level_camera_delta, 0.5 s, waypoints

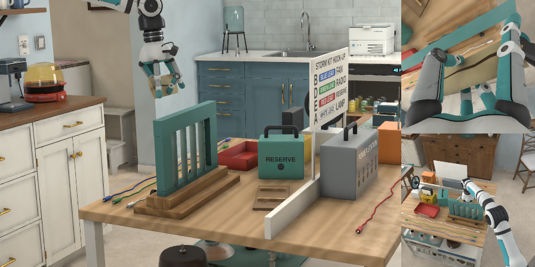R -129 289 1909, 9 99 -6, -95 10 29, 11, tips 0 -25 143, 95 -31 143, 6 -5 147, -4 -7 146, -100 -33 140. Base. Camera 620, -1 21 98, 100 4 0

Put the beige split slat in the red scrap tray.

R501500498500500500515t500515492i505498496m480485483r520485483l500500500 B516496500
